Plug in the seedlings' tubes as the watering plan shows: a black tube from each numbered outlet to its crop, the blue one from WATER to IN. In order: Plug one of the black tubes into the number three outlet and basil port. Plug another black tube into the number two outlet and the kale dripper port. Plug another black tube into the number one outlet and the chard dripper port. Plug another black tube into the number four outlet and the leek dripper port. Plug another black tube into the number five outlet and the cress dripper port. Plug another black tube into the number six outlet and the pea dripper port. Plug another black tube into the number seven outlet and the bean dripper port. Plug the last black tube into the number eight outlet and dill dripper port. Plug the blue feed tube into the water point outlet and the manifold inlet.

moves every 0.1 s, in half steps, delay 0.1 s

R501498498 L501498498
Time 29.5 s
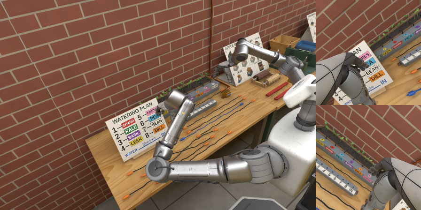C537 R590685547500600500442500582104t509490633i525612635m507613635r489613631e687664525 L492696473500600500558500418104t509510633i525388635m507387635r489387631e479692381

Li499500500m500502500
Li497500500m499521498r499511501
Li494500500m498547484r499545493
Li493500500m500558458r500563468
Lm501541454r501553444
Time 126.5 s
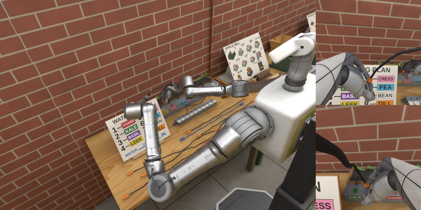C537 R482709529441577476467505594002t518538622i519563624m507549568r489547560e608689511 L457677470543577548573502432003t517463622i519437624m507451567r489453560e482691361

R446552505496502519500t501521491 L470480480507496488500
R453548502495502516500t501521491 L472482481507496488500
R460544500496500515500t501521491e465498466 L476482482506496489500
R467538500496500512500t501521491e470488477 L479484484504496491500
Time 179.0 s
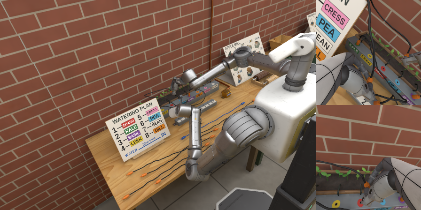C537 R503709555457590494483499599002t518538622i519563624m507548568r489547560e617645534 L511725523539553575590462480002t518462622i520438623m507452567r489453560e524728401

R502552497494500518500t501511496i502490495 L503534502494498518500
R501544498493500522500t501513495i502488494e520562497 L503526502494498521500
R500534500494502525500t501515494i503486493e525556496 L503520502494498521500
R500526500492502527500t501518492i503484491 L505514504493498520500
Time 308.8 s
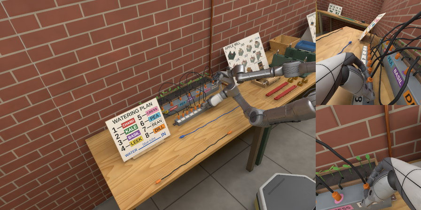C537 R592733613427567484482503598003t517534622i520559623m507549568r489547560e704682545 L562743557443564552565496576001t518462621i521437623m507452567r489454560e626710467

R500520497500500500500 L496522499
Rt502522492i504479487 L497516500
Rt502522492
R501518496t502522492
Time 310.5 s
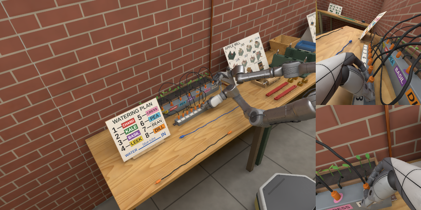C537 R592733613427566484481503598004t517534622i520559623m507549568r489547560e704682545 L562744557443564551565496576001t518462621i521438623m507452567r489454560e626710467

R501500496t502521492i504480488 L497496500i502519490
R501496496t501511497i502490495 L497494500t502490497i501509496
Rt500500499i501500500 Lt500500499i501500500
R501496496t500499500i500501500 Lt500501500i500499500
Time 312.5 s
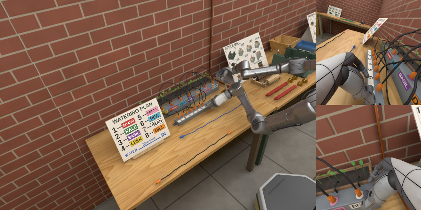C537 R603723616427567485482503598011t516531622i518571624m507547580r489544571e723680555 L569735546445566551567499574011t516469622i518430624m507453580r489456571e627719456

R520414500 L474450429480514503500e459516448
R511404499 L461448422476518502500e450512444
R502396497 L452446418473520502500e442508440
R500390497 L448446417472520504500e436500438
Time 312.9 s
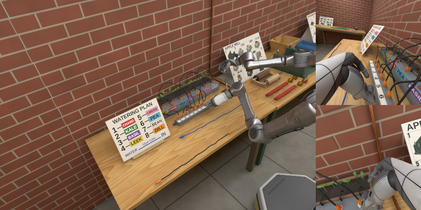C537 R606706616427566485482503598011t516531622i518571624m507547580r489544571e728673560 L563725532450572547575510565011t516469622i518430624m507453580r489456571e620722447

R500390497 L448446417472522504500
R501398488501498496500 L449446415472522504500
R503408477502498494500 L449444415472522504500
R503424460504496488500 L448446417472520504500e433478436
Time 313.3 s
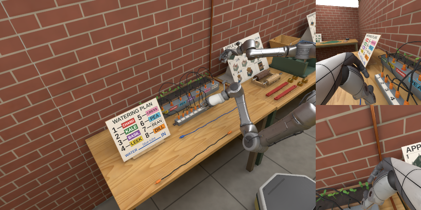C537 R606684615428568485482503598011t516531622i518571624m507547580r489544571e730660564 L552714514455580539584524548011t516469622i518430624m507453580r489456571e607722432

R502442441506494482500e498446509 L448448417472520501500e433472433
R504460422510494477500e495450506 L447454414472522501500e439470428
R505474405512494471500 L447458411472522504500e444468422
R507484396513492467500 L447462411472520504500e448464417
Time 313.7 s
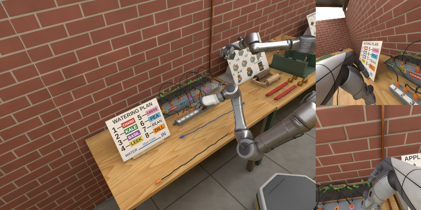C537 R607673599441579488478499598011t516531622i518571624m507547580r489544571e731648567 L539703493459587527591534525011t516469622i518430624m507453580r489456571e591715412

R506488391513490467500 L446466410473520502500e452458412
R507490389513492467500 L446470410473522502500
R505490388512492464500 L447472409472522504500
R504490390512492464500 L447470409472522504500
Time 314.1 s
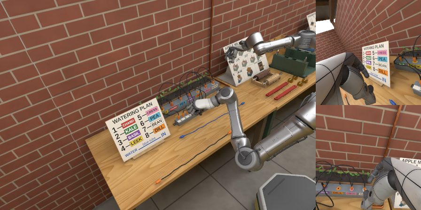C537 R609671576462592494472495596011t516531622i518571624m507547580r489544571e725639566 L527697474461591515592539503011t516469622i518430624m507453580r489456571e582706391

R504492390512492464500e437452480 L447470409473522502500e476438403
R506498394511492466500e433454476 L446472410473520502500e480434404
R508506398513492467500e429466471 L448470410472520504500
R506524404513492467500e427476467 L448470410472522504500
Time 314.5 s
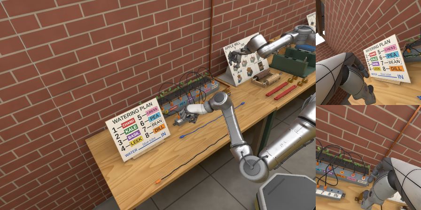C537 R611671554485599502466493594011t516531622i518571624m507547580r489544571e712630561 L515692454461592501590538480011t516469622i518430624m507453580r489456571e579692370

R504542412513492467500e425488463 L448470410472522504500
R504560422512492469500 L449474413473522502500
R503572427512492469500e427498457 L449476415473522502500
R504582432512494469500e425498450 L456490423472522504500
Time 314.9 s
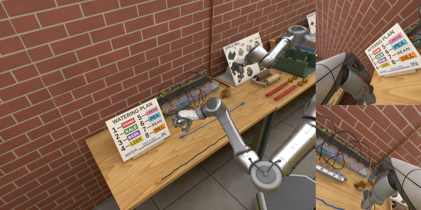C537 R613683537508599511459493591011t516531622i518571624m507547580r489544571e697629553 L503687434459591489584532457011t516469622i518430624m507453580r489456571e580677352

R504582435510494470500e428524449 L464510435472520504500
R504584435510494470500 L474536452472520504500
R504584435512492471500 L485560471474522505500
R506588434512492471500 L495586484473522502500
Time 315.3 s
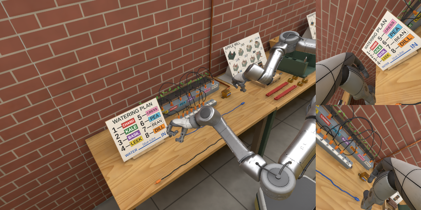C537 R614702523529593521453495588011t516531622i518571624m507547580r489544571e682636542 L496694423455586477575523438011t516469622i518430624m507453580r489456571e583672345

R504584432512494471500 L499598494473522502500
R504584435512494471500 L503606500472522504500
R504582435512492474500 L504606501475522503500
R505574441510494477500e454546422 L506596502478520503500
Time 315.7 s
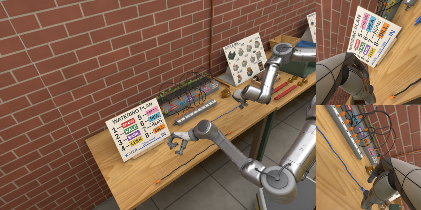C537 R615718511545584529449498586011t516531622i518570624m507547580r489544571e672644531 L495714422449580468565511425011t516469622i518430624m507453580r489456571e585675345

R505562451507494480500 L506578502480516503500
R505546464507496485500 L504558501484512501500
R505530476505498491500e488536463 L504540501490510500500
R503516487502498497500e494528478 L504520501
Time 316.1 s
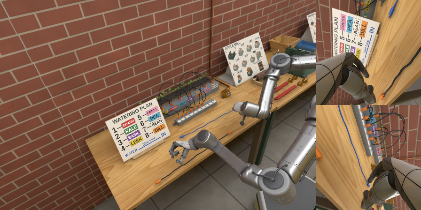C537 R616730502555575536446500584011t516531622i518570624m507547580r489544571e665653516 L495730422445575463556501417011t516469622i518430624m507453580r489456571e585680347

L504504501499502502500
R504498498
R503496500500500500500
R503498500
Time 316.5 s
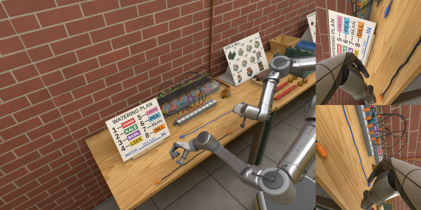C537 R616731501556574537445500584011t516531622i518570624m507547580r489544571e664656514 L496731422444574463555500416011t516469622i518430624m507453580r489456571e586681348

L501498498
hold
hold
R503498502
R503500502
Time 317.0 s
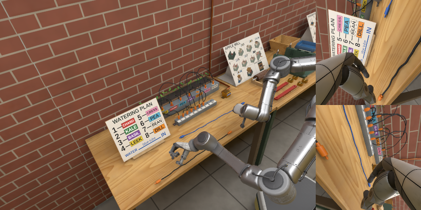C537 R616731501556574537445500584011t516531622i518570624m507547580r489544571e664657514 L495731422444574463555500416011t516469622i518430624m507453580r489456571e586681348

hold
hold
hold
B500504500
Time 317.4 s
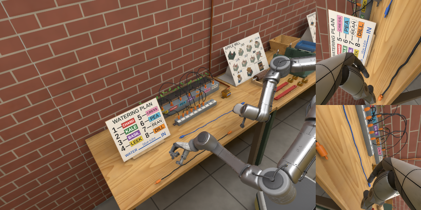C537 R616732501556574537445500584011t516531622i518570624m507547580r489544571e665657514 L495731422444574463555500416011t516469622i518430624m507453580r489456571e586681348

B500514500
R501498498 B501526500
B501537499
B501543499
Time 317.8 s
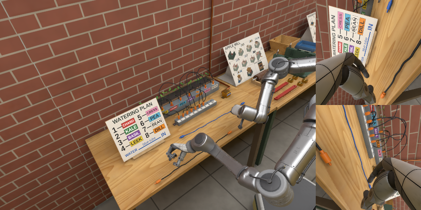C537 R608732496556574537445500584011t516531622i518570624m507547580r489544571e656657508 L487731417444574463555500416011t516469622i518430624m507453580r489456571e577682342

B501545500
L507494500500500500500 B501541500
B501533499
B500522500
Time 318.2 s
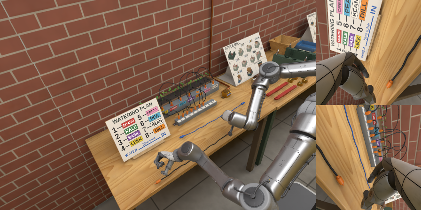C537 R592732487556574537445500584011t516531622i518570624m507547580r489544571e642657500 L472732408444575464555500416011t516469622i518430624m507453580r489456571e562681333

hold
hold
hold
hold
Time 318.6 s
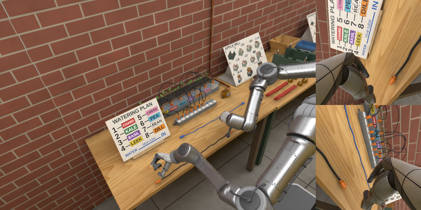C537 R591731486556574537445500584011t516531622i518570624m507547580r489544571e640657499 L471731407444574464555500416011t516469622i518430624m507453580r489456571e561681332

hold
hold
hold
hold
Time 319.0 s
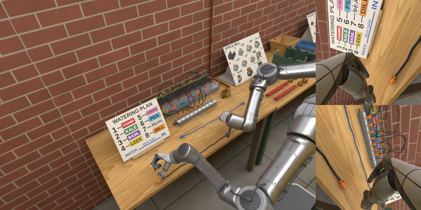C537 R591732486556574537445500584011t516531622i518570624m507547580r489544571e640657499 L470732407444574464555500416011t516469622i518430624m507453580r489456571e561681332

hold
hold
R501508498 L501508498
R502520497502500501500 L501520498502500501500
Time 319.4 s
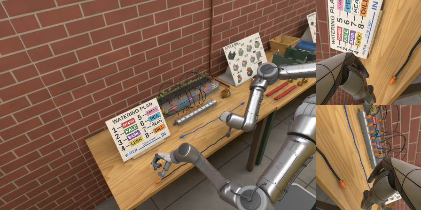C537 R591732486556574537445500584011t516531622i518570624m507547580r489544571e640657498 L471732407444574464555500416011t516469622i518430624m507453580r489456571e561682332

R502536497503500502500 L502536497503500502500
R501550496503500502500e509560479 L502548497503500502500
R501556496503498502500e516578479 L502556497503500502500
R504544495503498502500e515564481 L501554498503500502500
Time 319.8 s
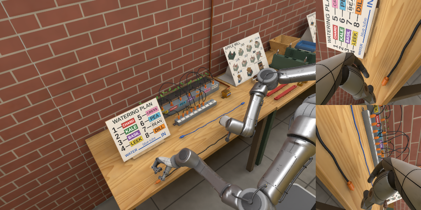C537 R590742485555574538445498584011t516531622i518570624m507547580r489544571e641668495 L470742406443575465555502416011t516469622i518430624m507453580r489456571e565690334

L501532498
hold
hold
R503500500 L504498498502500501500
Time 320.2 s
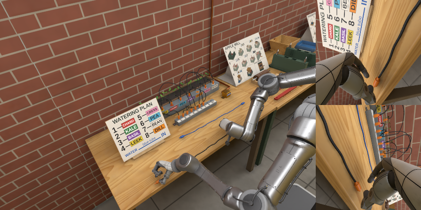C537 R591745485555574539445496583011t516531622i518570624m507547580r489544571e642672494 L470747406443574466555503416011t516469622i518430624m507453580r489456571e566693335

L503498500
R503498500
hold
hold
hold
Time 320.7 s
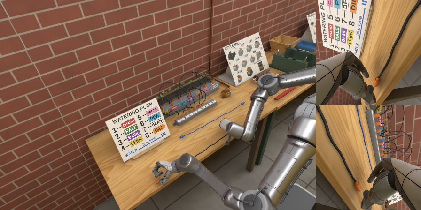C537 R591745485555574539445496583011t516531622i518570624m507547580r489544571e642672494 L470747406442574466555504416011t516469622i518430624m507453580r489456571e567694335

L503494500
hold
hold
hold
R503500500500494500500 L503502500
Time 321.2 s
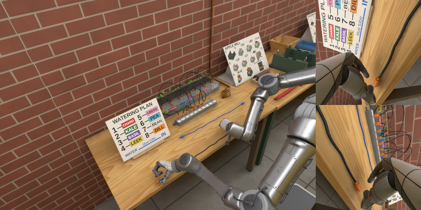C537 R591745485555574539445496583011t516531622i518570624m507547580r489544571e642672494 L470747406442574466555504416011t516469622i518430624m507453580r489456571e567693335

R504504498500488500500 L503506500
R504510498502482501500e508510506 L503512500
R504516498502478501500e514524508 L501516498
R504524498500482500500e515528504 L501516498499502502500
